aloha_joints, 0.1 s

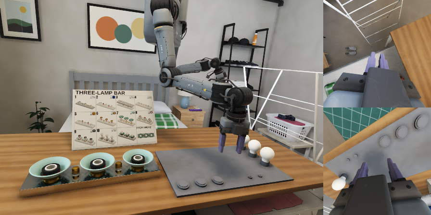R joints 9 6 32 81 9 -91 36, 416 -497 129, 0 0 -100, -98 -22 0, 59. L joints -14 10 1 124 -5 -82 4, 438 301 271, 48 13 -87, -4 -98 -17, 14. Torso joints 779. Base. Camera 292 -1194 446, -22 94 -26, 97 24 8
[-0.244, 0.170, 0.023, 2.167, -0.090, -1.430, 0.068, 0.15, 0.151, 0.097, 0.553, 1.408, 0.152, -1.586, 0.637, 0.62, 0.779, 0.000, 0.000, 0.000]

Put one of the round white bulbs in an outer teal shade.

[-0.244, 0.168, 0.025, 2.167, -0.091, -1.430, 0.066, 0.15, 0.205, 0.096, 0.439, 1.358, 0.107, -1.581, 0.601, 0.62, 0.779, 0.000, 0.000, 0.000]
